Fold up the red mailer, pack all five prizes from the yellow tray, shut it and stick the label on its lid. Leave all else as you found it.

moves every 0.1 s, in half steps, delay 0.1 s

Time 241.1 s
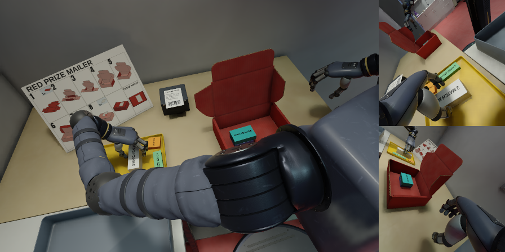C548 R600652408478597513417475549052t514514625i521580626m504581625r487581621l473583610e696593349 L426679373500600500401500485054t515487625i524419626m506418626r490460566l478461560e441621308

L500514500
hold
hold
Lt500496500i500504500m500504500
Lt500495500i500505500m500505500
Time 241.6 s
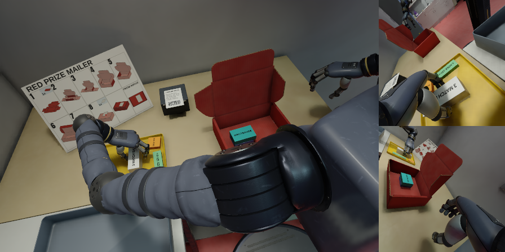C548 R600652408478597513417475549052t514514625i521580626m504581625r487581621l473583610e696593349 L426681373500600500401500485052t515487625i524419626m506419626r490460566l478461560e441621309

Li500505500m500505500
Lt500496500i500506500m500505500
Lt500496500i500506500m500505500
Lt500496500i500507500m500505500
Lt500500499i500502500m500506500
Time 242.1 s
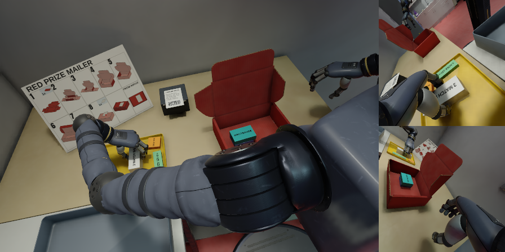C548 R600652408478597513417475549052t514514625i521580626m504581625r487581621l473583610e696593349 L426681373500600500401500485040t515482625i524427626m506426626r490460566l478461560e441621308

Lt500497499i500503499m500501499
Lt501490499i499504499m500502499r500500499l501500498
Lt501484497i499507498m500504498r500500497l501500497
Lt501484497m500506498
Lt501485497i499509498m500507498r500500497l501500497
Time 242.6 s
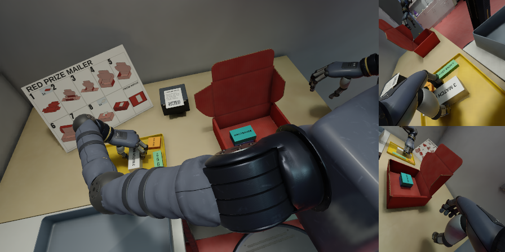C548 R600652409478597513417475549052t514514625i521580626m504581625r487581621l473583610e696593349 L426681373500600500401500485037t515480624i524428625m506428625r490460563l479461557e441621308

Lr500500497
Ll501500498
Lr500500497l500500498
L500492500
L500456500r500499497l500500498
L500416500
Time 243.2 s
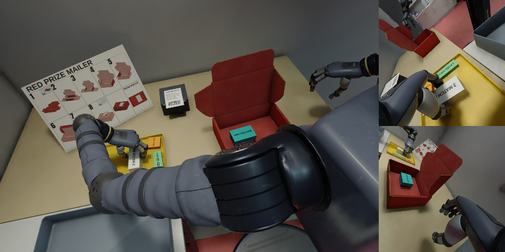C548 R600652409478597513417475549052t514514625i521580626m504581625r487581621l473583610e696593349 L426679373500600500401500485036t515480624i524429625m507428625r490460559l479461554e440620307

L502398496
L509400489r500499498l500499499e478466472
L538428477500496500500e481476446
L575462470500492498500e486490429
L604486485500492498500r499498499l500499499
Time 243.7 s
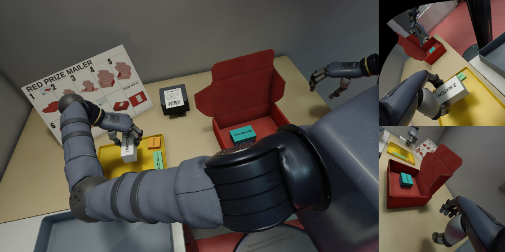C548 R600652409478597513417475549052t514514625i521580626m504581625r487581621l473583610e696593349 L430657371499600500401499484036t515480624i524429625m507428625r490459557l479460552e436614300

L620496507
L627500519498498498500
L628502523498498498500
L627502521500498498500
L625502519502498498500
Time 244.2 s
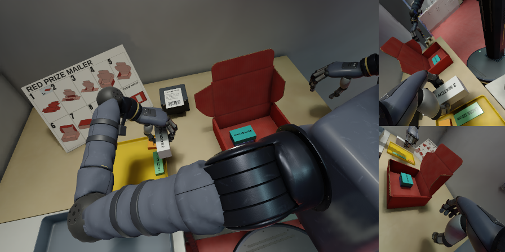C548 R600653409478597513417475549052t514514625i521580626m504581625r487581621l473583610e696593349 L465655373499600499402499480036t515480624i524429625m507428625r490457556l478459551e438620295

L623502521500496498500
L620500525
L616502530
L612504532502498498500
L608504532
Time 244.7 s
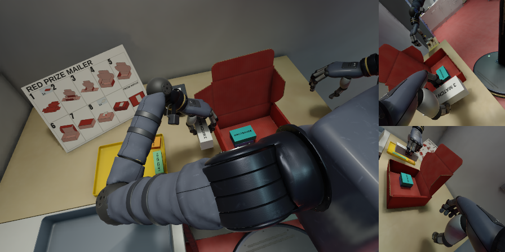C548 R600652409478597513417475549052t514514625i521580626m504581625r487581621l473583610e696593349 L498655380500600499402500478036t515480624i524429625m507428625r490457556l478459551e447630310

L603504533
L603504533500498500500
L603504535
L603504535
L603504533502498500500
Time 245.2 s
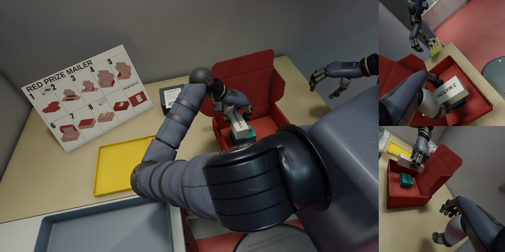C548 R600652409478597513416475549052t514514625i521580626m504581625r487581621l473583610e696593349 L525657388500600499403500476036t515480624i524429625m507428625r490457556l478459551e459635325

L603504533
L596504533
L559502519
L520500506
hold
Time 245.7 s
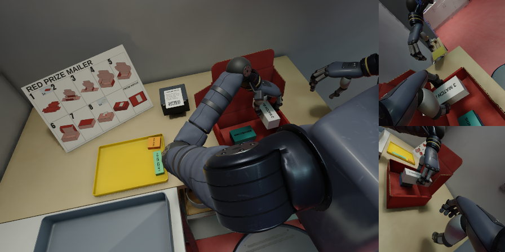C548 R600653409478597513417475549052t514514625i521580626m504581625r487581621l473583610e696593349 L550658396499600500403499476036t515480624i524429625m507428625r490457556l478459551e476637339

hold
hold
hold
L500530500
L498558500
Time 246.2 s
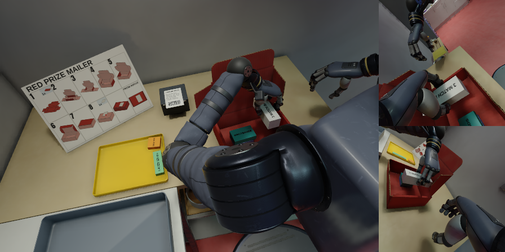C548 R600652409478597513417475549052t514514625i521580626m504581625r487581621l473583610e696593349 L550658396500600500403500476036t515480624i524429625m507428625r490457556l478459551e476637339

L498568500
L498566500
L500562500
L500554498
L500540498
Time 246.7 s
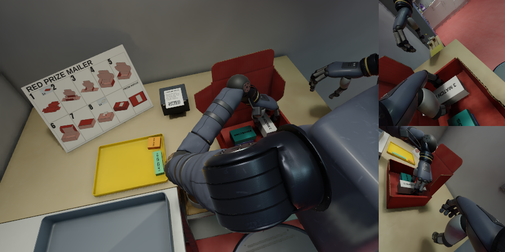C548 R600652409478597513417475549052t514514625i521580626m504581625r487581621l473583610e696593349 L550676396500600500403500476036t515480624i524429625m507428625r490457556l478459551e478643333

L500526500
L500512500
Lt501489498i500506499m499505498l500499500
L500502500t500496500i500502500m500502500l500499500
Lt500501500i500499500m500499500l500501500
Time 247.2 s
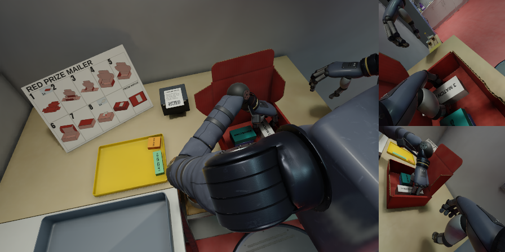C548 R600652408478597513417475549052t514514625i521580626m504581625r487581621l473583610e696593349 L550681396500600500403500476038t515482624i524428626m507428625r490457556l478458551e478644332

Lt500502500i500498500m500498500l500501500
Lt500503500i500496500m500496500
Lt500503500i500496500m500495500
Lt500506500i500492500m500493500r500502504l501500503
Lt500505500i500494500r500501504l501501503
Lr500502507l501501506
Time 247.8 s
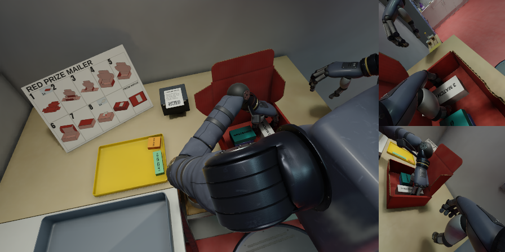C548 R600652409478597513417475549052t514514625i521580626m504581625r487581621l473583610e696593349 L550682396500600500403500476052t515487624i524420626m506420625r490459559l478460553e478644332

hold
L500494500m500499500r500500504l501501504
L500464500m500498500r500500502l500500502
L500432500t500499500r500500502
L500420500t500499500l500500501
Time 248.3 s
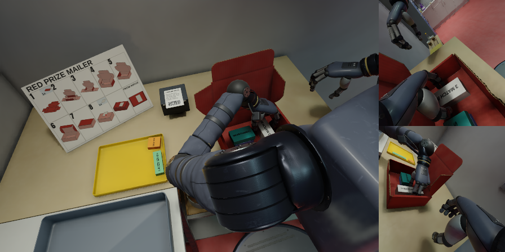C548 R600652409478597513417475549052t514514625i521580626m504581625r487581621l473583610e696593349 L550674396500600500403500476055t515488624i524419626m506418625r490460565l478461559e477642333

L490426497500498500500t500501500i500498500m500499500
L449446483500490500500t500501500r500500501
L402470467500484502500t500502500i500498500m500498500
L381482457500482502500
L379484457500480502500t500503500i500498500m500497500
